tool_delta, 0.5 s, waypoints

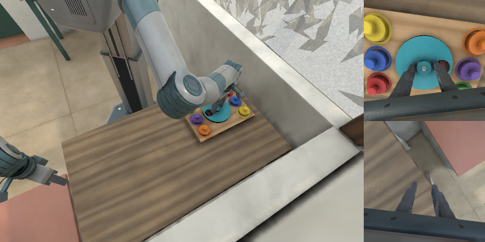R -455 705 134, 0 100 0, -96 0 28, 38. L 209 751 514, 0 100 0, -72 0 -69, 49. Base. Camera 804, 3 87 50, 100 -3 0

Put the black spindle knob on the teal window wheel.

R500500500 L471487453500500494500 B500500500
